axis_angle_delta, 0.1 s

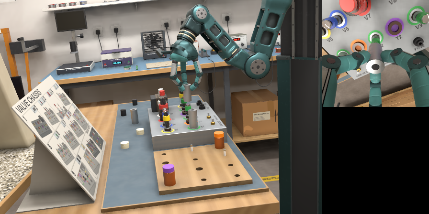R 360 -217 175, 0 -1 -100, -99 17 0, 21, tips 0 -18 151, 16 9 152, -18 10 152. Base. Camera 1274 640 452, -65 -71 -26, -71 69 -10

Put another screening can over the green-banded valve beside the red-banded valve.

position: 0.0 -0.2 -0.8; rotation: 0.98 0.18 -0.01 0.5; gripper: 0.6; thumb: 0.0 1.7 -0.9; index: -2.4 -1.2 -1.5; middle: 2.3 -1.3 -1.4
base: 0.0 0.0 0.0
